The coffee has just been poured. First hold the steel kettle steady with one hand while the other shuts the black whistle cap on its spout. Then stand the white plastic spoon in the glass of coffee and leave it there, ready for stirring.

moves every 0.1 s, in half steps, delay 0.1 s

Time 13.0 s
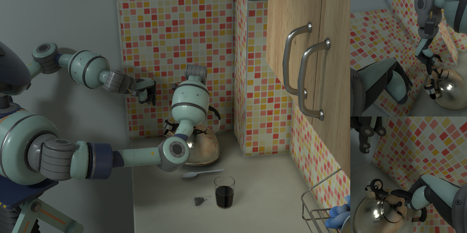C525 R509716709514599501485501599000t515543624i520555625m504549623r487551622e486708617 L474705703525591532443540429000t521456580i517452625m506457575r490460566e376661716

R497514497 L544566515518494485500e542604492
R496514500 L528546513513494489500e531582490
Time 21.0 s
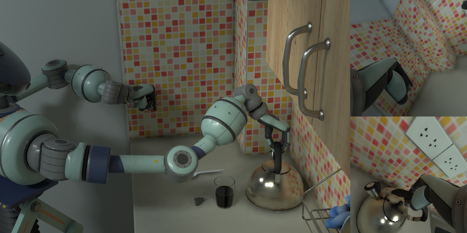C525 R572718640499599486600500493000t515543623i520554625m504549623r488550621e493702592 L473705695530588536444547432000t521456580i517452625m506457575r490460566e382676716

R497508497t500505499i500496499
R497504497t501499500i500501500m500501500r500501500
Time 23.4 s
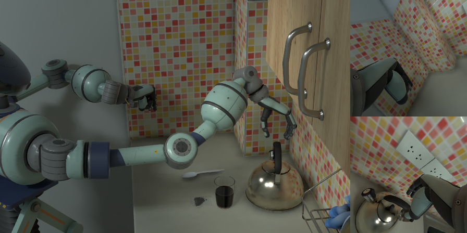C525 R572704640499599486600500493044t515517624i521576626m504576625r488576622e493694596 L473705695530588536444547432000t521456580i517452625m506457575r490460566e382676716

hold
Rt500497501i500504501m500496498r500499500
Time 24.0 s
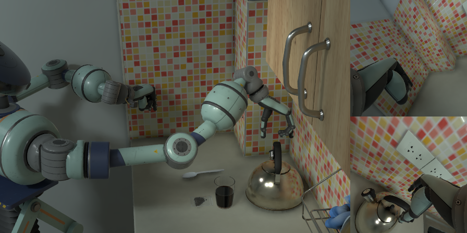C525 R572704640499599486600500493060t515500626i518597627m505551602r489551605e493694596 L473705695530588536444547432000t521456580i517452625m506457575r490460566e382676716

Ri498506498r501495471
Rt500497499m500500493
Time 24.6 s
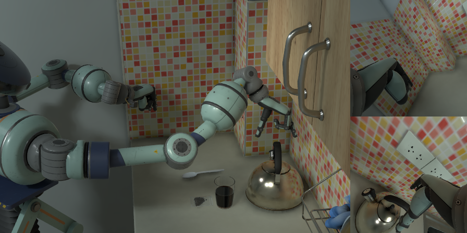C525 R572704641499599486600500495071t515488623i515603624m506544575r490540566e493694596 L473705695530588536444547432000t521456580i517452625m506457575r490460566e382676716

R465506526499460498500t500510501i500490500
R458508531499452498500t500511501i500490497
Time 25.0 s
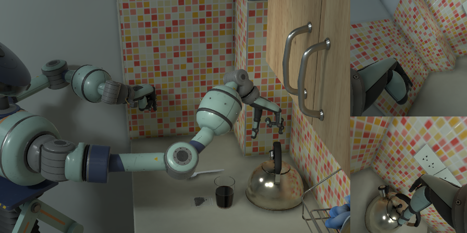C525 R565706647505599485597499526050t515502627i515589624m506544575r490540566e493698590 L473705695530588536444547432000t521456580i517452625m506457575r490460566e382677716

R455510539500448500500t500501497i501492486
R456512536500448500500t500504493i501492491
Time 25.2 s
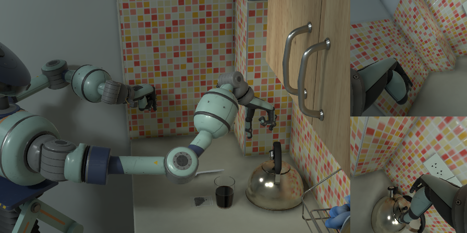C525 R561706650508599485592499540045t515503625i515583617m506544575r490540566e493701587 L473705695530588536444547432000t521456580i517452625m506457575r490460566e382677716

R456516536500448500500t500508487i501491496
R454524537500448500500t501511484i501490499
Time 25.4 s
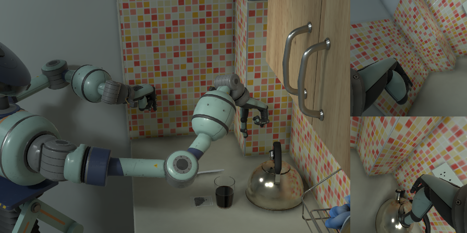C525 R556708656512598487579499561038t515507621i516576608m506544575r490540566e493703586 L473705695530588536444547432000t521456580i517452625m506457575r490460566e382677716

R453532535500448500500t501510488i501495500
R455540534499448498500t501510494i500496500
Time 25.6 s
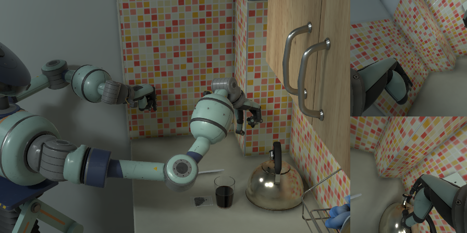C525 R551711660514598489566499575027t516515610i517570608m506544575r490540566e493705584 L473705695530588536444547432000t521456580i517452625m506457575r490460566e382677716

R454552537499448498500t501509498i500498500
R454564537500450500500t500504500
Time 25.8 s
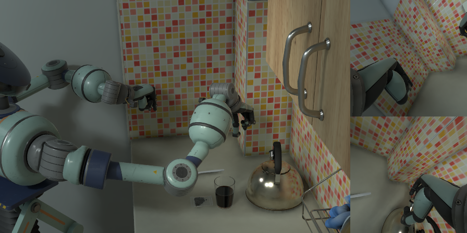C525 R547716664518598492550499587021t516521607i517569608m506544574r490540566e492708583 L473705695530588536444547432000t521456580i517452625m506457575r490460566e382677716

R454580537500450500500t500501500
R457588534500454500500t500502500
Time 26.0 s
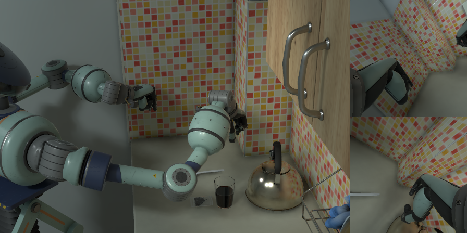C525 R542724669519598495533499595017t517524607i517568608m506544574r490540566e491712582 L473705695530588536444547432000t521456580i517452625m506457575r490460566e382677716

R458596531500456500500t500500499i500498499e489538521
R462596530500460500500t501504498i501494498m500500498r500500498
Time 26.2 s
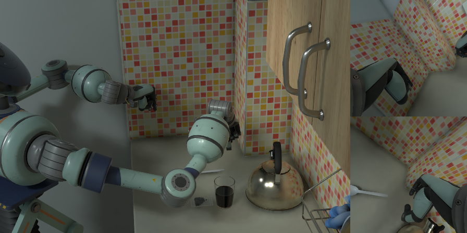C525 R538734673520598498516499599016t517525607i517568608m506544574r490540566e490716582 L473705695530588536444547432000t521456580i517452625m506457575r490460566e382677716

R465596526499464498500t500501500i500499500m501500500r500500499
R465596526499466498500t500504499i500497499m500500499
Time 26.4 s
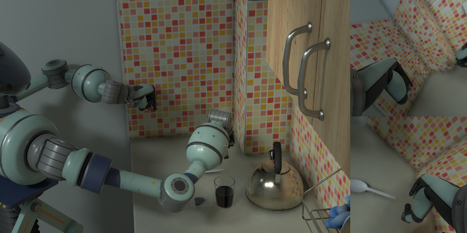C525 R534744676521598500501499600013t517526605i518565607m506543573r490540565e489720581 L473705695530588536444547432000t521456580i517452625m506457575r490460566e382676716

R471574520500472500500t500500501i499503501m500500501r500500501
R480552514500480500500
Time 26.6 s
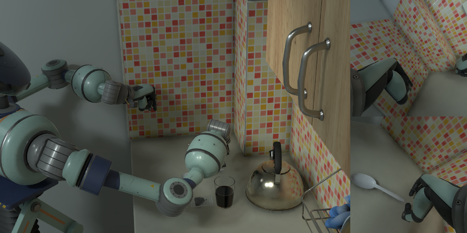C525 R531754679521598502489500599012t517528605i518565607m506543573r490540565e487724582 L473705695530588536444547432000t521456580i517452625m506457575r490460566e382676716

R489526504500490500500
R494506500500496500500i500501500
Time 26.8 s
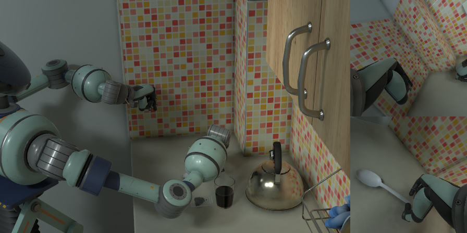C525 R529759681521598504483500598014t517527606i517567608m506543574r490540566e486727584 L473705695530588536444547432000t521456580i517452625m506457575r490460566e382676716

hold
hold
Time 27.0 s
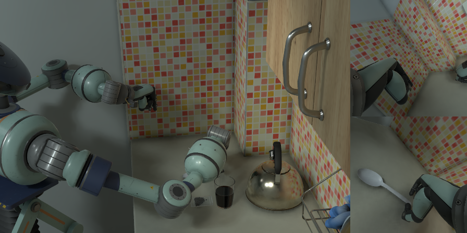C525 R529759681521598504482500598014t517527606i517568608m506543574r490540566e486727584 L473705695530588536444547432000t521456580i517452625m506457575r490460566e382676716

R499498496
hold
R498498494
R498498494
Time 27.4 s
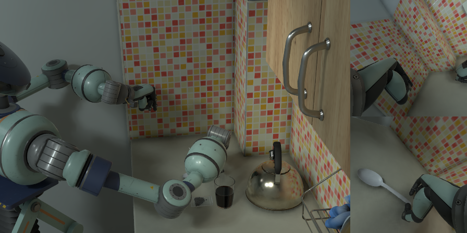C525 R529759681521598504482500598014t517527606i517568608m506543574r490540566e486727584 L473705695530588536444547432000t521456580i517452625m506457575r490460566e382676716

hold
R499498496
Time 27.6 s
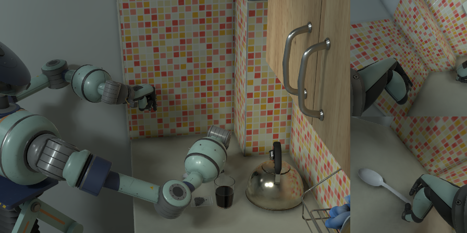C525 R529759681521598504482500598014t517527606i517568608m506543574r490540566e486727584 L473705695530588536444547432000t521456580i517452625m506457575r490460566e382676716

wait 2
R495498498
R490502497
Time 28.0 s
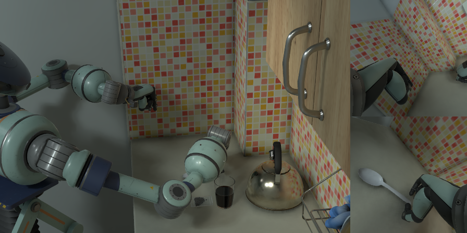C525 R529759681521598504482500598014t517527606i517568608m506543574r490540566e486727584 L473705695530588536444547432000t521456580i517452625m506457575r490460566e382676716

R488504496500498500500
R490506495
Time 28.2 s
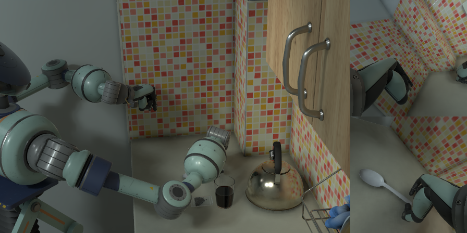C525 R528760681521598504482500598014t517527606i517568608m506543574r490540566e486727583 L473705695530588536444547432000t521456580i517452625m506457575r490460566e382676716

R495506498
R497508499
